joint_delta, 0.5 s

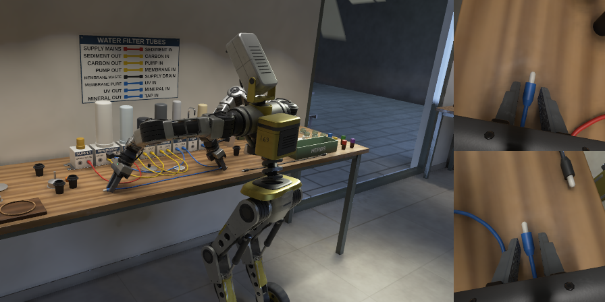R joints 98 -5 -123 102 -76 83 21, 284 -49 15, -11 -49 -86, -98 21 0, 27. L joints 97 80 -123 103 -127 71 -69, 390 527 15, 13 48 -87, 96 -26 0, 27. Torso joints 375. Base. Camera -1009 1350 727, 64 -70 -31, -72 -69 7

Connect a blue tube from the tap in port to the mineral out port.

R507502507501508506501473 L507506506508502511494473 B500500500
